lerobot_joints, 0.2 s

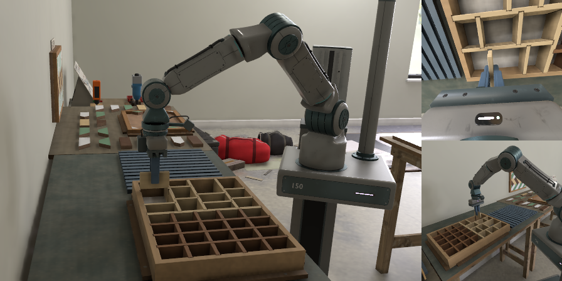R joints 27 45 -33 84 26 59 -3, 453 -433 84, -1 0 -100, 89 46 0, 8. Torso joints 487. Base. Camera 1538 -55 502, -94 -20 -26, -22 97 5
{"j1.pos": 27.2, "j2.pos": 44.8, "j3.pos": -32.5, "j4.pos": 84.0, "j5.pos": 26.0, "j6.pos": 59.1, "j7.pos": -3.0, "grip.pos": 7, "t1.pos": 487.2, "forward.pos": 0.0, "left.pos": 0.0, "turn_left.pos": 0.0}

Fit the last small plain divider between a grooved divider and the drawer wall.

{"j1.pos": 27.5, "j2.pos": 45.3, "j3.pos": -32.2, "j4.pos": 84.2, "j5.pos": 26.1, "j6.pos": 58.4, "j7.pos": -3.7, "grip.pos": 0, "t1.pos": 487.2, "forward.pos": 0.0, "left.pos": -0.1, "turn_left.pos": 0.0}
